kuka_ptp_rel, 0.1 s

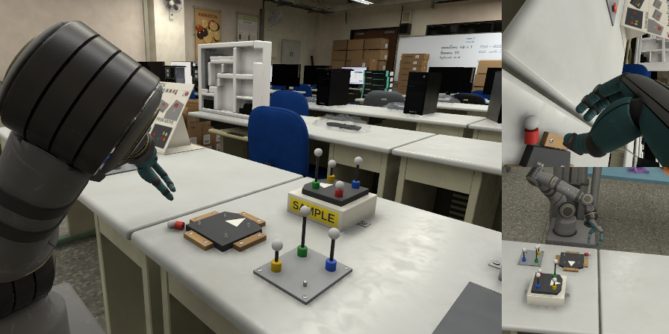R joints 78 47 126 141 -80 48 18, 373 161 78, 46 -28 -84, 46 89 -4, 28, tips 13 19 104, 18 60 106, 3 59 106. Torso joints 327. Base. Camera 34 -434 326, 67 69 -28, 72 -69 2

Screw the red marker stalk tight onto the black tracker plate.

PTP_REL {A1 -6.68, A2 -9.41, A3 -3.82, A4 -2.40, A5 2.09, A6 4.12, A7 8.68}
GRIP(27.5)
